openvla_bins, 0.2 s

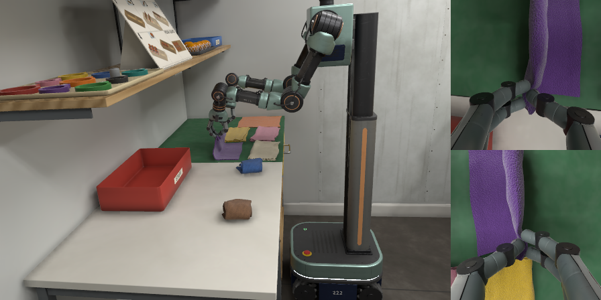R -6 -145 1974, -18 98 5, -98 -19 10, 0, tips 0 -10 143, 12 2 147, -12 6 144. L -41 -75 1778, -8 77 63, 98 19 -11, 0, tips 0 9 143, 12 -3 146, -12 -6 143. Base. Camera 630, -7 -94 -32

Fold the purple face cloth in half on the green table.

119 136 133 132 129 125 0 128 128 128 128 128 128 128 128 128 120 136 133 124 128 126 0 128 128 128 128 128 128 128 128 128 128 128 128
